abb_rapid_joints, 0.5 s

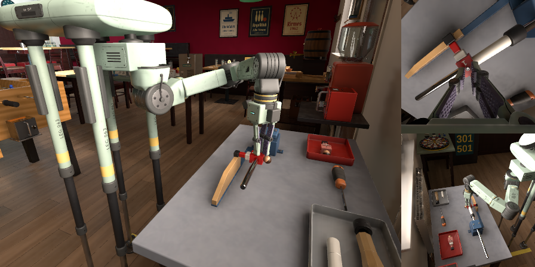R joints -65 96 75 125 75 99 153, 603 10 878, 0 0 -100, 58 81 -1, 13. Torso joints 593. Base. Camera 700 -639 1177, -39 85 -36, 91 41 -1
MoveAbsJ [-64.8,96.4,74.7,125.0,75.5,98.6,153.4], vmax, fine, tool0;
g_MoveTo 12.9;
Set_torso [593.1];
Set_base [0.0,0.0,0.0];

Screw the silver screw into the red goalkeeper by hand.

MoveAbsJ [-65.8,98.8,75.9,124.9,74.4,96.1,129.7], vmax, fine, tool0;
g_MoveTo 15.7;
